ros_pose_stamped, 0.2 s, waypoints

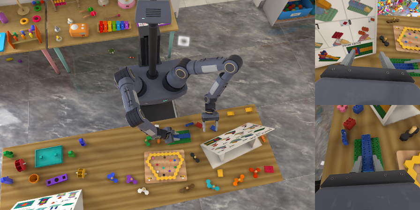R 415 112 787, 3 74 -67, 100 -4 0, 31. L 437 329 906, 76 -7 -65, -8 -100 0, 74. Base. Camera 919 -175 2579, -40 10 -91, 18 98 2
right_pose: {position: {x: 0.4154, y: 0.1117, z: 0.7871}, orientation: {x: -0.659, y: -0.635, z: -0.291, w: 0.280}}
right_gripper: {position: 0.0315}
left_pose: {position: {x: 0.4371, y: 0.3294, z: 0.9057}, orientation: {x: 0.907, y: -0.038, z: 0.418, w: 0.018}}
left_gripper: {position: 0.0735}
base: {forward: 0.0000, left: 0.0000, turn_left: 0.000}

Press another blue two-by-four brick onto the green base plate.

right_pose: {position: {x: 0.4153, y: 0.1121, z: 0.7872}, orientation: {x: -0.659, y: -0.635, z: -0.290, w: 0.280}}
right_gripper: {position: 0.0454}
left_pose: {position: {x: 0.4366, y: 0.3293, z: 0.9066}, orientation: {x: 0.907, y: -0.038, z: 0.419, w: 0.018}}
